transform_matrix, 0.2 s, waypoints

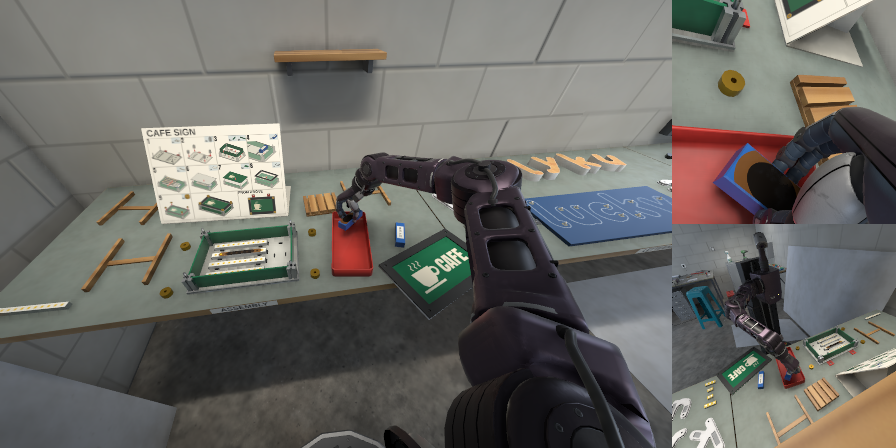R 593 -333 878, -16 -7 -99, 90 40 -17, 23, tips 13 22 104, 20 57 105, 5 57 104, -9 35 47, -18 35 43. Base. Head -28 42. Camera 125 -42 1349, 66 -34 -67, -47 -89 0
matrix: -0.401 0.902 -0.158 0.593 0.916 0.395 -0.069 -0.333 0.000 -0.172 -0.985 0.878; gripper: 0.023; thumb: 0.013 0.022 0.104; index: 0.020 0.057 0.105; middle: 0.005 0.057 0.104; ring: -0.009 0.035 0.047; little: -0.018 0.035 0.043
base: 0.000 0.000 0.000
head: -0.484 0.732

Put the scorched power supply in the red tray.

matrix: -0.402 0.902 -0.157 0.595 0.916 0.396 -0.070 -0.334 -0.001 -0.172 -0.985 0.846; gripper: 0.008; thumb: 0.015 0.046 0.095; index: 0.018 0.044 0.101; middle: 0.005 0.047 0.101; ring: -0.008 0.034 0.047; little: -0.018 0.034 0.043
